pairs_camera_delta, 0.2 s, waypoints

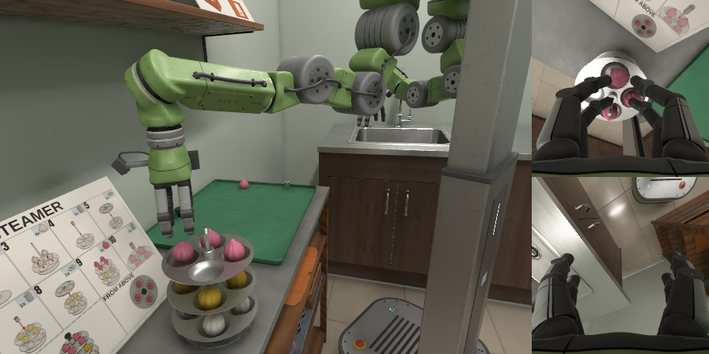R 479 -254 1467, 5 94 33, -73 27 -63, 126, tips 18 -74 147, 18 74 147, -18 74 147, -18 -74 147. L -158 87 591, 5 94 34, -21 -32 92, 25, tips 19 21 146, 18 -20 145, -18 -19 146, -18 21 145. Base. Camera 490, -5 -94 -33

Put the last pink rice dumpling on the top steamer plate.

R: position x=+0 y=+0 z=+0 rotation rx=-0.1 ry=+0.0 rz=+0.0 index index_x=+0 index_y=+0 index_z=+0 middle middle_x=+0 middle_y=+0 middle_z=+0 ring ring_x=+0 ring_y=+0 ring_z=+0 | L: position x=-2 y=-17 z=+38 rotation rx=-0.3 ry=-2.6 rz=-1.5 grip=+3 thumb thumb_x=+0 thumb_y=+1 thumb_z=+1 index index_x=+0 index_y=-2 index_z=+1 middle middle_x=+0 middle_y=-2 middle_z=+1 ring ring_x=+0 ring_y=+1 ring_z=+1 | base forward=+0 left=+0 turn_left=+0.0
